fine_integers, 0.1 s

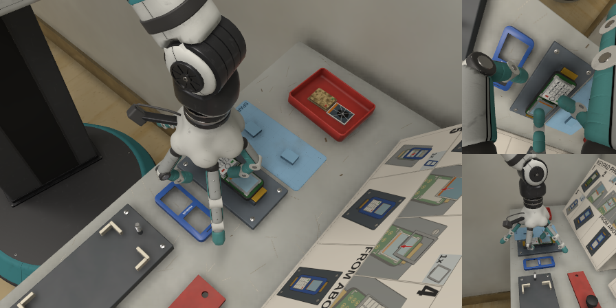R 533 214 54, 0 0 -100, 18 98 0, 56, tips 0 -36 137, 109 -35 132, 21 29 137, -21 29 137, -113 -37 129. Camera 821 29 658, -41 32 -85, 59 81 2
53288,21403,5427,-2783,-31292,54,5571,0,-3581,13728,10947,-3517,13237,2097,2912,13710,-2096,2911,13719,-11286,-3690,12887

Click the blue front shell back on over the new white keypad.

54408,18338,4906,-182,-31406,64,5568,0,-3586,13702,11329,-3651,12845,2113,2915,13697,-2112,2913,13707,-11264,-3690,12909
